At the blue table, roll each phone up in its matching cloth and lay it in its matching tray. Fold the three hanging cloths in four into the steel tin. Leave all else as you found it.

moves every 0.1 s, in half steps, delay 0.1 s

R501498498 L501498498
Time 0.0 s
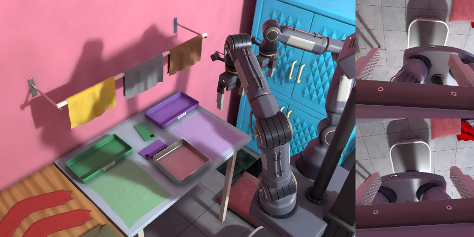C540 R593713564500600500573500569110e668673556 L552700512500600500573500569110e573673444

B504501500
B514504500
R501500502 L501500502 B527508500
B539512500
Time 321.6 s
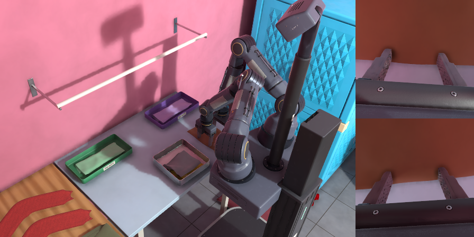C540 R565836620500600501433499574072e580701617 L543836600500600501567500426072e583718570

R499506498 L501508498
R501506498 L499508498
R501508498
hold
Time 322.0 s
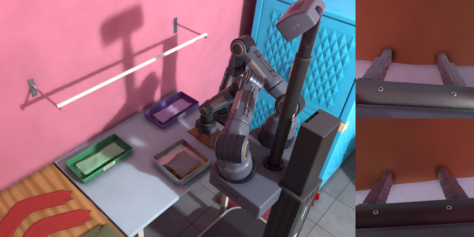C540 R565837620500600501433500574072e579702617 L543837600500600501567500426072e583718570

R499506498500500500494 L501508498500502500494
hold
L499506498500500500494
hold
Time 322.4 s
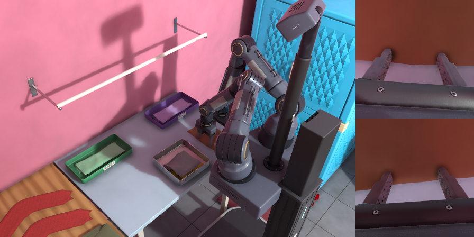C540 R565837620500600500433500574070e580702618 L543837600500600500566500425072e583718570

R502504499
hold
R501506498500500500494 L501506498500500500493
hold
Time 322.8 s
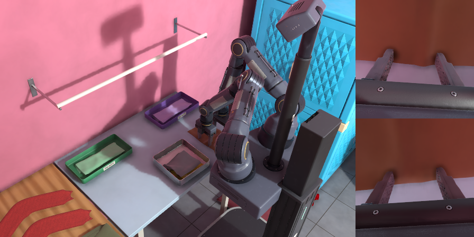C540 R565837620500600500433500574061e580702618 L543837600500600500567500425060e583718570

hold
hold
R501504498500500500493 L501506496500500500494
hold
R500506500
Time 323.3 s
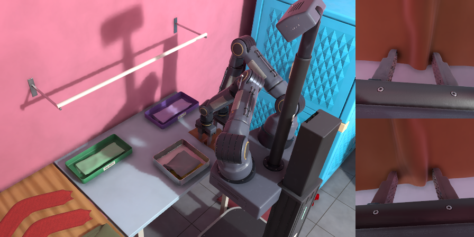C540 R565837620500600500433500574054e580702618 L543837600500600500567500425054e583718570

hold
R501506498502500499494 L501508498500500500495
hold
hold
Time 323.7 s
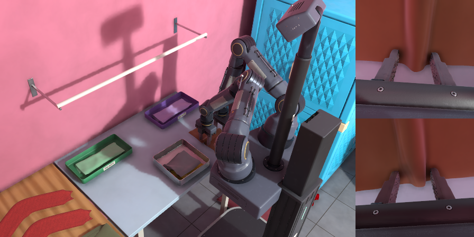C540 R565837620500600501433500574048e579702617 L543837600500600500567500425049e583718570

hold
R501506498500500500495 L501506498500500500493
hold
hold
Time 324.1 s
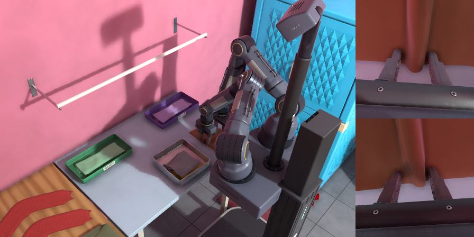C540 R565837620500600500433500574043e580702617 L543837600500600500567500425042e583719570

hold
R500504500500502500493 L501508498500500500494
hold
R502506499 L501506496
hold
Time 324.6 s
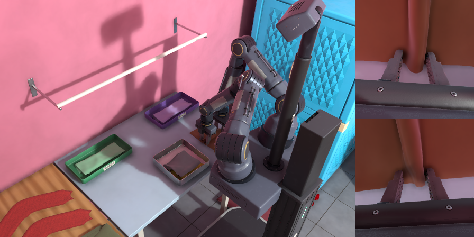C540 R565837620500600500433500575036e580702618 L543837600500600500567500425036e584719570

R502506499502500499495 L499506498500500500494
hold
R501506498500500500500 L501508498
hold
